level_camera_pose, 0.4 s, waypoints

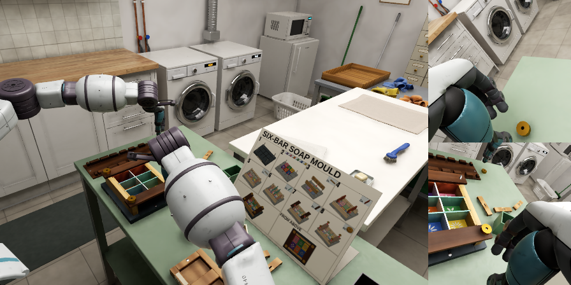R -99 593 701, 0 100 0, 11 0 99, 30, tips 21 32 154, 34 83 155, 9 83 154. L -230 648 1176, 0 100 0, 7 0 -100, 31, tips 21 -32 153, 34 -83 155, 9 -83 154. Base. Camera 728, 2 52 86, 100 -4 0
R475648425500600500511500599030t500500500i500500500m500500500 L442662544500600500507500400031t500500500i500500500m500500500 B500500500

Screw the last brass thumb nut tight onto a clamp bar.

R475648425499600500511500599031i500500499 L447675545500600500507500400025t500496500i500505500m500504500
